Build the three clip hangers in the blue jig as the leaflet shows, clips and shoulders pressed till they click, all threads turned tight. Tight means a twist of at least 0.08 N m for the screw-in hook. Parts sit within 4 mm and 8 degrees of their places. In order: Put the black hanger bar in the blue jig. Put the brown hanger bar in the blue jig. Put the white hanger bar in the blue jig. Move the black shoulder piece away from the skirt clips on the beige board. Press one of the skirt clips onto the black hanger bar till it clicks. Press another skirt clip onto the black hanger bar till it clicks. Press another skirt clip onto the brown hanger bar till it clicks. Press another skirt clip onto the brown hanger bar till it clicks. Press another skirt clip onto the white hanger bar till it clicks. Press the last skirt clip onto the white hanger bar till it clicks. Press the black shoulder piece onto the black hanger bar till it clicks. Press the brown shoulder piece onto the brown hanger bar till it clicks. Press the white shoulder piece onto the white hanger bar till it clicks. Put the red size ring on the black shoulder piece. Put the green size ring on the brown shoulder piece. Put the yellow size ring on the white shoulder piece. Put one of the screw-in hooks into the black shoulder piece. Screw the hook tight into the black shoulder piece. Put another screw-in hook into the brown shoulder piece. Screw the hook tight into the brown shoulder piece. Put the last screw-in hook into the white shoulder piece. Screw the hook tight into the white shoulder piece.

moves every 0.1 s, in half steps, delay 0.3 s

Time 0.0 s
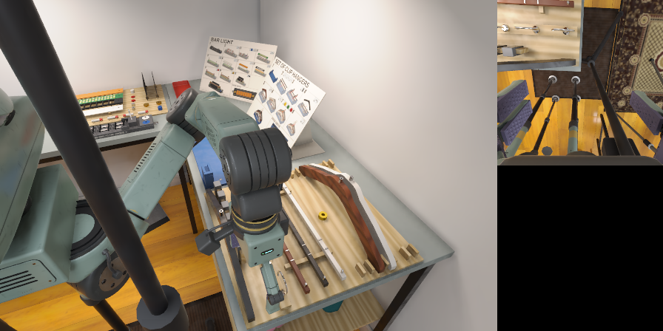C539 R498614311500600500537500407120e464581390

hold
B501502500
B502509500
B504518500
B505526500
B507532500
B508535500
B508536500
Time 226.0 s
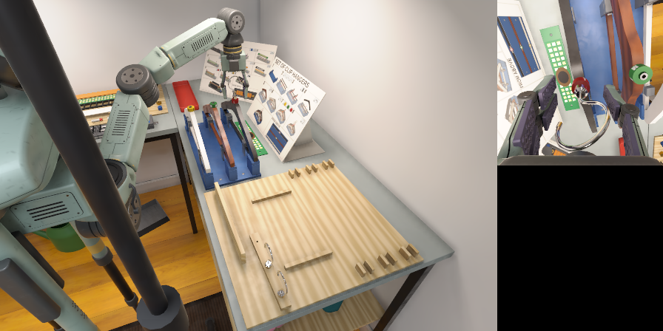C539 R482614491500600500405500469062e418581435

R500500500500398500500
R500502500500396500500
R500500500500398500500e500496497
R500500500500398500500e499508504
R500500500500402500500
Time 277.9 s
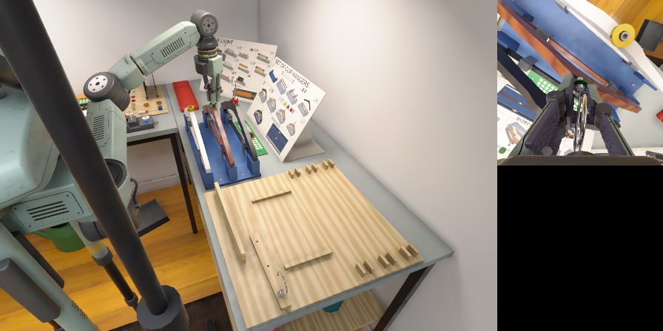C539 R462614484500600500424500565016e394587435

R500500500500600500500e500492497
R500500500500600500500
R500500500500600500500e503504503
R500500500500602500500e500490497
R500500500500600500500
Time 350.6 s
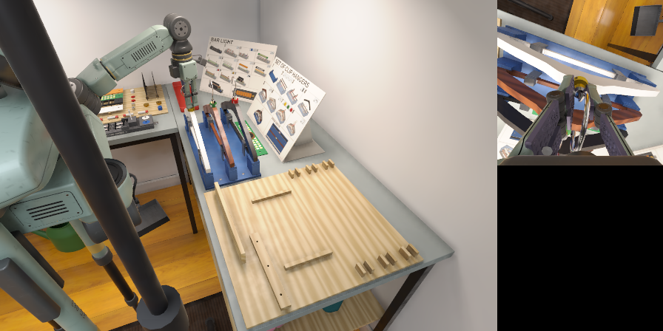C539 R442614478500600499464500593015e375588428

R500500500500606500500e499504502
R500500500501604498500e498498499
R500500500500606500500
R500500500500606500500e500500500
R502500501500606500500e500494497
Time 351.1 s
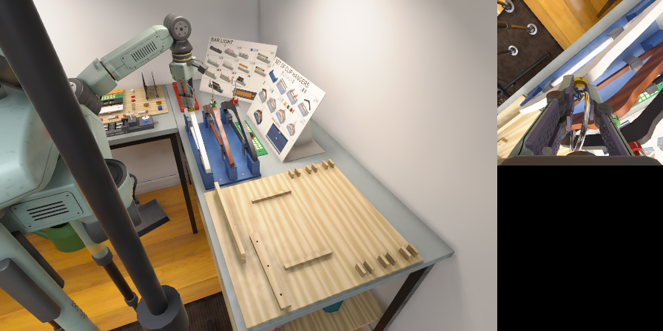C539 R442614478500600499559501580015e375587428

R500500500500606497500e498498499
R500500500500606497500e498498499
R500500500501608498500
R500500500500608500500
R500500500500606500500e504518511
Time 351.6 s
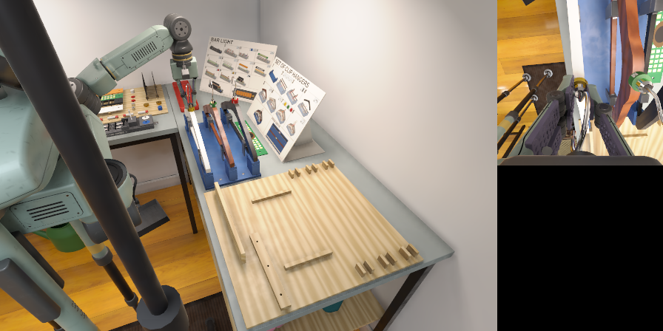C539 R442614477500600499600500503015e375587428

R500500500500598500500e500494497
R500500500500562500500
R499500502500520500500e498492496
hold
hold
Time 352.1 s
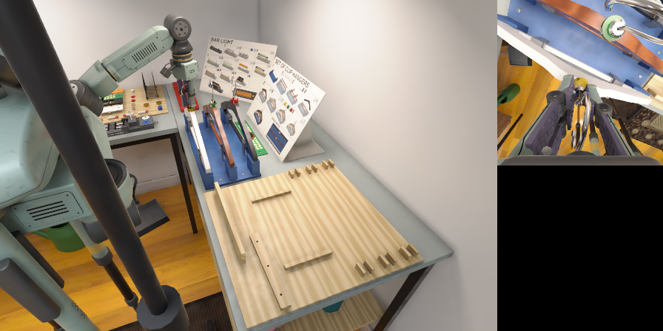C539 R442615477500600499567500426015e375589429

R500500500500500500535
hold
hold
hold
hold
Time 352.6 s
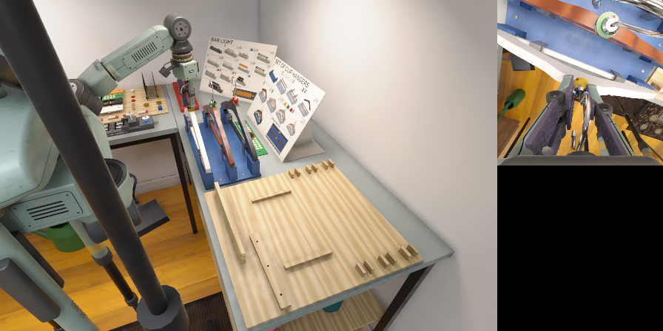C539 R442615478500600499565500424021e375589429

hold
hold
hold
R500500500500492500511
R500500500500458500500
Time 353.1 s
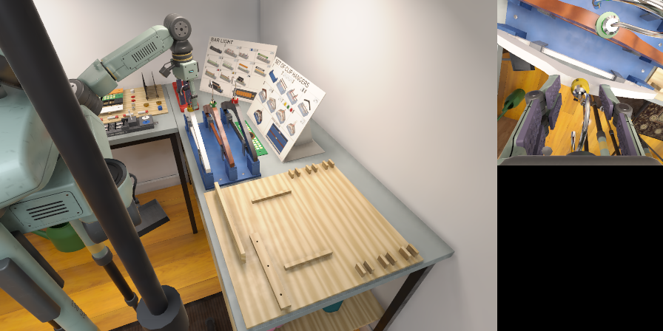C539 R442615477500600499566500424050e375589429

R500500500500422500500
R500498500500406500500e498494496
R500498500500404500500e500502500
R502500501500402500500e500504500
R500500500502404501500e499504502
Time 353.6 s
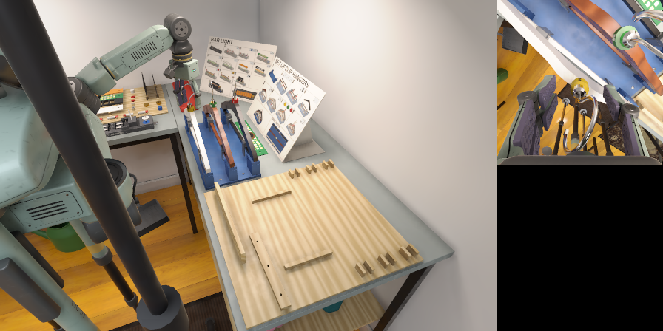C539 R442614477500600499593500464061e375587428

R500500500500404500500e499502502
R500500500500402500500e498498499
R499500502500402500500e501498498
R500500500500402500500e501496498
R500500500500402500500e500498500
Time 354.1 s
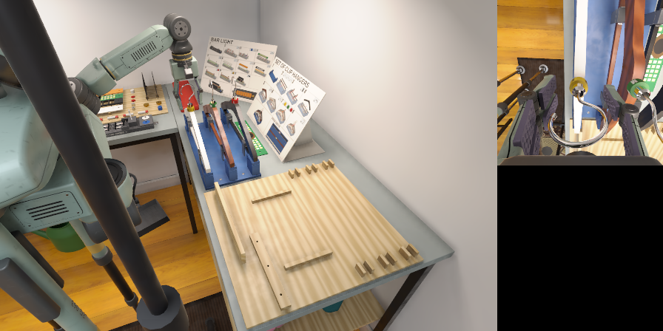C539 R442614478500600499585500553061e375587428

R500500500500404500500e502498501
R500502500500402500500e500504503
R500500500500404500474e500504503
R500500500499404502500e503496500
R500500500499408502500e502502501
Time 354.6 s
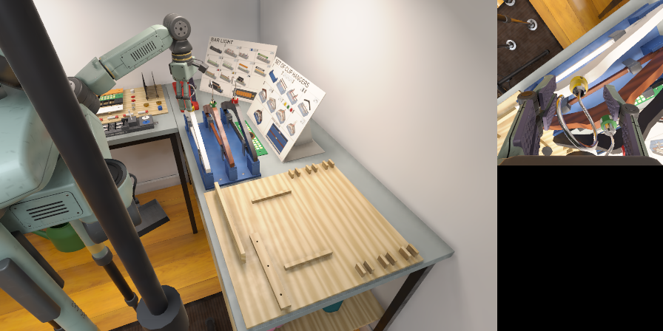C539 R442614478500600499508500600061e375587428

R500500500502442501500
hold
R500500500500498500500
R500500500500500500464
hold
